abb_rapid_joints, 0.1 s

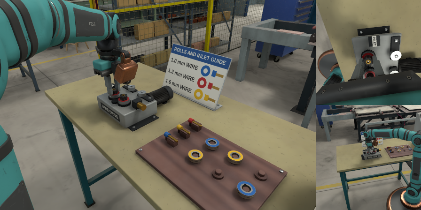R joints -52 -1 103 0 77 126, 418 460 83, 0 0 -100, 96 28 0, 25. Camera 174 -250 443, 45 74 -51, 85 -53 -2
MoveAbsJ [-52.1,-0.9,103.5,0.1,77.5,125.6], vmax, fine, tool0;
g_MoveTo 25.1;

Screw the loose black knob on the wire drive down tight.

MoveAbsJ [-52.1,-0.9,103.3,0.2,77.4,127.2], vmax, fine, tool0;
g_MoveTo 0.0;
